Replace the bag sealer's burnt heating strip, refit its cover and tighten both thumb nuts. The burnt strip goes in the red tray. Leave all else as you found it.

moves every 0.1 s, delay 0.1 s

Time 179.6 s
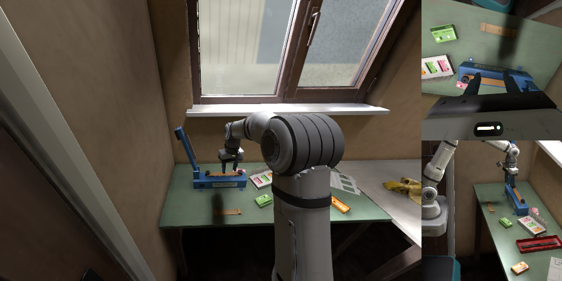C530 R522628386498600501405498470050e535532301

hold
hold
hold
hold
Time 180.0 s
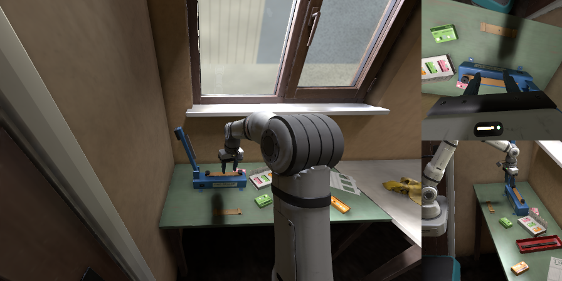C530 R522628386498600501405498470050e535532301

hold
hold
hold
hold
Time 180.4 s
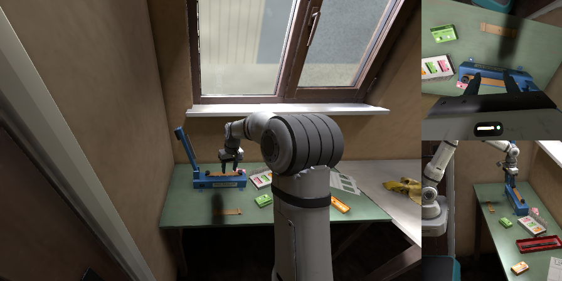C530 R522628386498600501405498470050e535532301

done
